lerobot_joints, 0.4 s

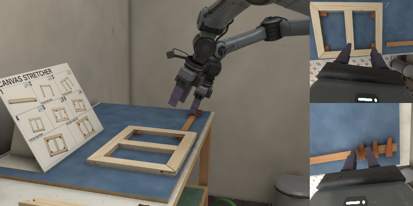R joints 85 29 -105 75 -57 -12 -52, 640 -180 49, 33 5 -94, 14 -99 0, 32. L joints 115 38 -124 106 -56 -8 -30, 578 210 183, 42 -3 -91, -9 -100 0, 59. Torso joints 458. Base. Camera 183 1302 460, 39 -89 -24, -91 -40 1
{"right_j1.pos": 85.4, "right_j2.pos": 28.6, "right_j3.pos": -105.4, "right_j4.pos": 75.5, "right_j5.pos": -56.5, "right_j6.pos": -12.0, "right_j7.pos": -51.9, "right_grip.pos": 34, "left_j1.pos": 114.6, "left_j2.pos": 38.4, "left_j3.pos": -123.6, "left_j4.pos": 105.7, "left_j5.pos": -55.5, "left_j6.pos": -7.8, "left_j7.pos": -30.3, "left_grip.pos": 63, "t1.pos": 458.5, "forward.pos": 0.0, "left.pos": 0.0, "turn_left.pos": 0.0}

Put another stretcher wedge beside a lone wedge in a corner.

{"right_j1.pos": 84.4, "right_j2.pos": 28.3, "right_j3.pos": -105.7, "right_j4.pos": 74.9, "right_j5.pos": -55.4, "right_j6.pos": -12.5, "right_j7.pos": -52.4, "right_grip.pos": 34, "left_j1.pos": 114.6, "left_j2.pos": 38.4, "left_j3.pos": -123.6, "left_j4.pos": 105.7, "left_j5.pos": -55.5, "left_j6.pos": -7.8, "left_j7.pos": -30.3, "left_grip.pos": 63, "t1.pos": 458.5, "forward.pos": 0.0, "left.pos": 0.0, "turn_left.pos": 0.0}
